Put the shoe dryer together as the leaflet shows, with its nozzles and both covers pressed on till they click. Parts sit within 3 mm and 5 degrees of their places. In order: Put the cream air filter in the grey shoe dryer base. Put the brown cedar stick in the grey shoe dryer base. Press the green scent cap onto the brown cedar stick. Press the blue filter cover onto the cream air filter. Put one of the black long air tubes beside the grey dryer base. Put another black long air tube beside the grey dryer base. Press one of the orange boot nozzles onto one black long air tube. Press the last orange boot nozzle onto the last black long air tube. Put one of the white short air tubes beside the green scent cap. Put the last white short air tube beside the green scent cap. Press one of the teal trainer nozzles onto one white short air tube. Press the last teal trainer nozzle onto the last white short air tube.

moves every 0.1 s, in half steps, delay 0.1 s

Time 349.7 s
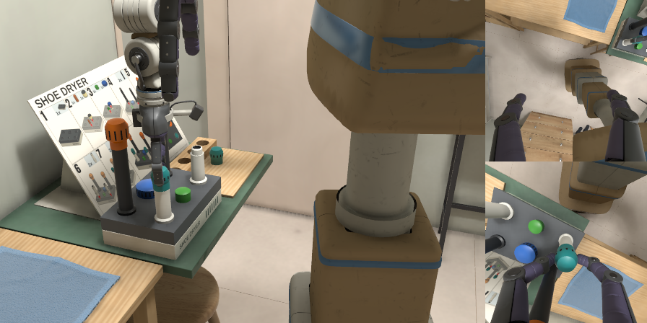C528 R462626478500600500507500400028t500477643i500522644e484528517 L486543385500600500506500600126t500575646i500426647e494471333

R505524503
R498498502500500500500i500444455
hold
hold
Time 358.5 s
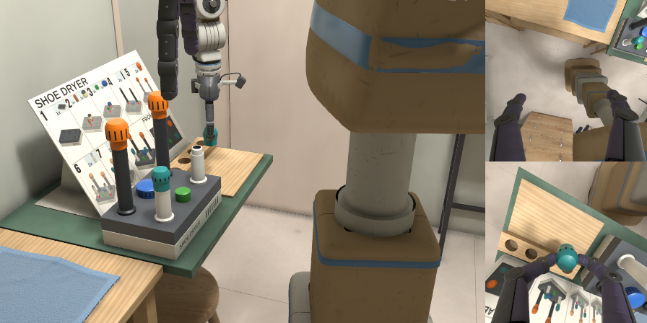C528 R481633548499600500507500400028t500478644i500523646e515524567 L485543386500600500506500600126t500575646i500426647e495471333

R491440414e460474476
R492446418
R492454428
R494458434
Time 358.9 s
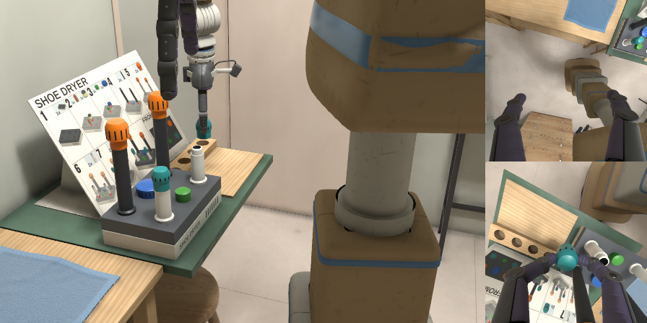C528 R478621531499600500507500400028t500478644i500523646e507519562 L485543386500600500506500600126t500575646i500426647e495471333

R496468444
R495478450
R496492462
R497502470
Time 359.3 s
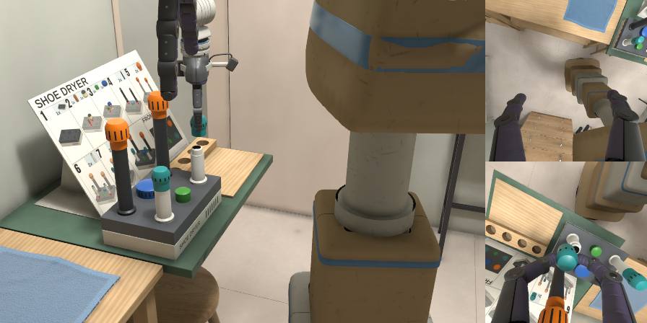C528 R477616519500600500507500400028t500478644i500523646e502518557 L485543386500600500506500600126t500575646i500426647e495471333

R500510484
R503512493
R503512497
R502508500
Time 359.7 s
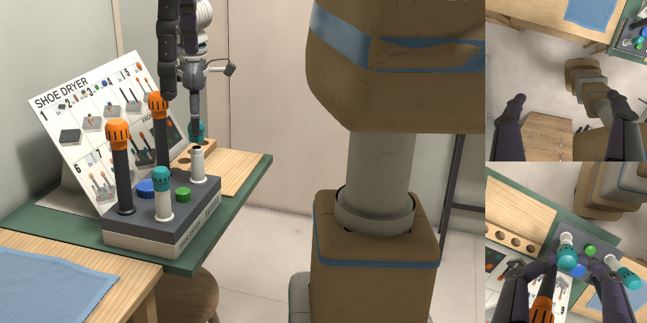C528 R477619517500600500507500400028t500478644i500523646e500520555 L485543386500600500506500600126t500575646i500426647e495471333

hold
hold
hold
R502504500
R502512500
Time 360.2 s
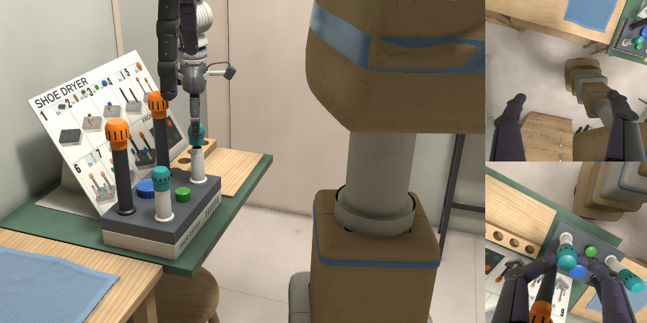C528 R476620517500600500507500400028t500478644i500523646e500521555 L485543386500600500506500600126t500575646i500426647e495471333

R504516499
R504516501
hold
R502500500
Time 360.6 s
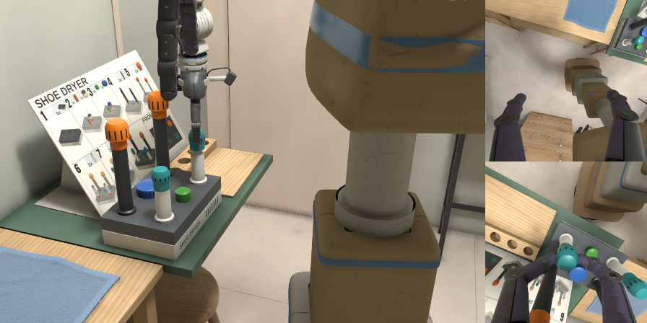C528 R477623517500600500507500400028t500478644i500523646e500523555 L485543386500600500506500600126t500575646i500426647e495471333

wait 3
R502500500
hold
hold
R502506500
R502512500
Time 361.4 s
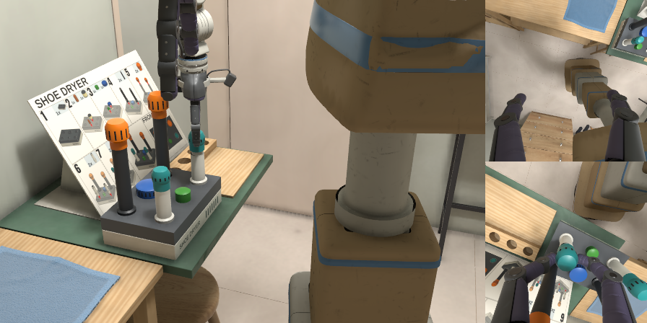C528 R476623517500600500507500400028t500478644i500523646e500523554 L485543386500600500506500600126t500575646i500426647e495471333

R504520501
R502526502
R504530501
R504530499
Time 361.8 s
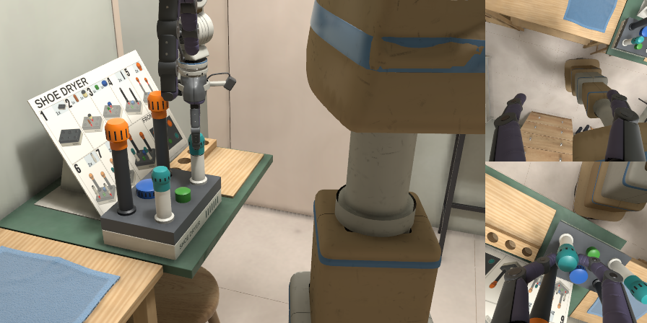C528 R476626517500600500507500400028t500479644i500523645e500525554 L486543385500600500506500600126t500575646i500426647e494471333

R504528501i500441453
R500498502500500500500
hold
hold
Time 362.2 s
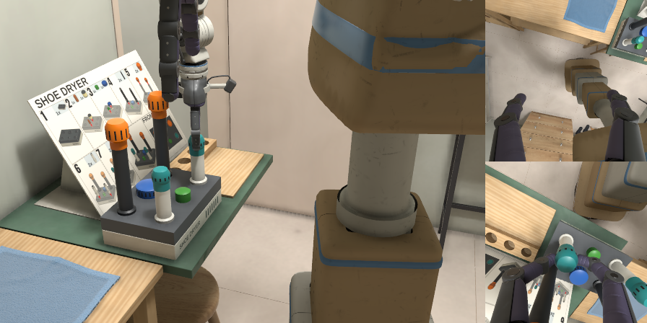C528 R476626517499600500507500400028t500478643i500522644e500525554 L485544385500600500506500600126t500575646i500426647e494471333

hold
hold
Rt500538479i500447463
Rt500517494i500473490
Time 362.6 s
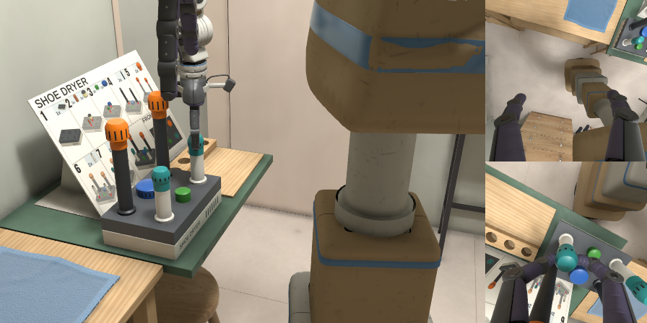C528 R476626517499600500507500400028t500478643i500522644e500525554 L486543386500600500506500600126t500575646i500426647e495471333

R502500500t500499500i500500501
Rt500497500i500502500
Rt500496500i500504500
Rt500488501i500513500
Rt500485502i500515501
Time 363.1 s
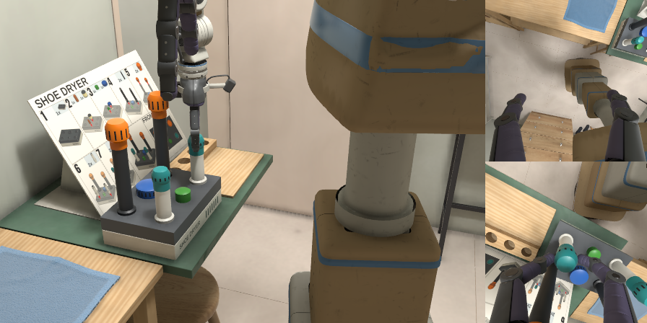C528 R476627517500600500507500400036t500473643i500526645e500525554 L485543386500600500506500600126t500575646i500426647e495471333

Rt500491502i500511501
Ri500504501
hold
R502496500
R502480500
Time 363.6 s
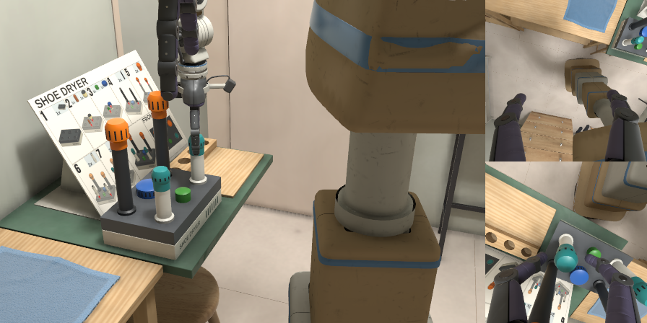C528 R476627517499600500507500400060t500462646i500538646e500525554 L485543386500600500506500600126t500575646i500426647e495471333

R502462500t500499500
R505444497
R508432492500502500500
R515430482500508500500
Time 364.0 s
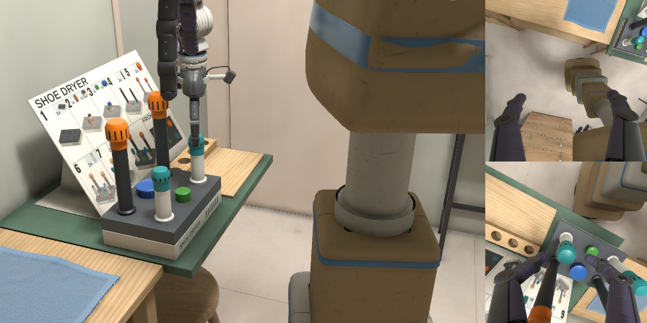C528 R476620517499600500507500400060t500461646i500538646e501522556 L485543386500600500506500600126t500575646i500426647e495471333

R524430470500512498500
R529440463500514498500e482454485
R530448461502516498500e474446475
R529460463502514498500e475452473
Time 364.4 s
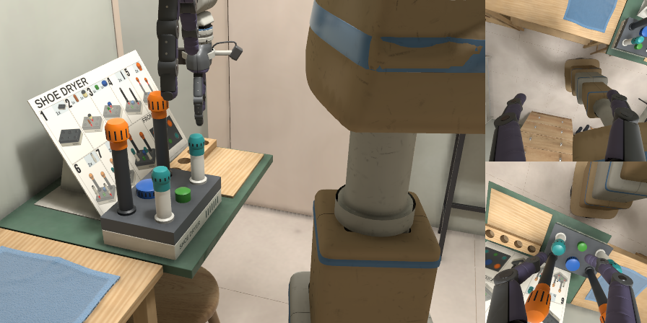C528 R481605510499600500498500400060t500461646i500538646e498511554 L485543386500600500506500600126t500575646i500426647e495471333

R528468467500512498500e482466475
R523474472500510500500e485478481
R520482479500508500500
R517486484500506498500
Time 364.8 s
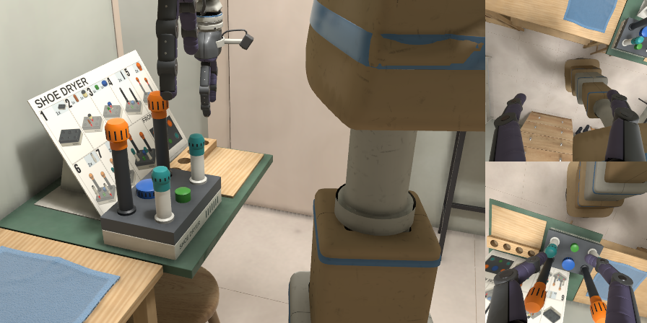C528 R486599504499600500490500401060t500461646i500538646e495505550 L485543386500600500506500600126t500575646i500426647e494470333

R511488487500506498500e493488489
R507492492e496488491
hold
hold
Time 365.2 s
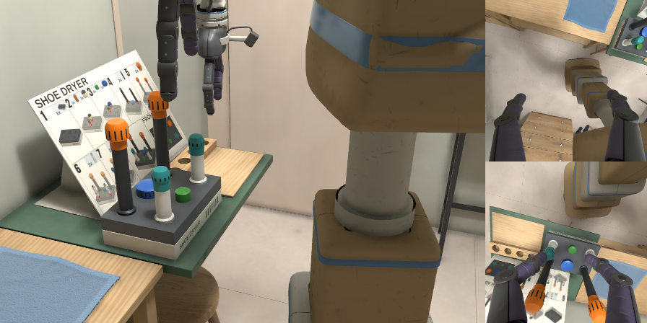C528 R487597502500600500486500401060t500461646i500538646e494504548 L485543385500600500506500600126t500575646i500426647e495471333

hold
hold
hold
hold
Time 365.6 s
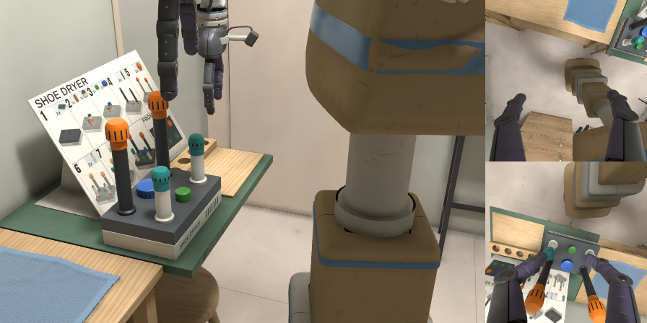C528 R487597502500600500486500401060t500461646i500538646e494504548 L485543386500600500506500600126t500575646i500426647e495471333

hold
hold
hold
hold
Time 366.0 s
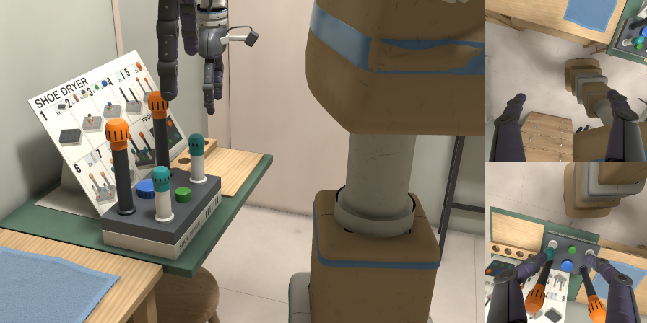C528 R487597502500600500486500401060t500461646i500538646e494504548 L485543386500600500506500600126t500575646i500426647e495471333

done
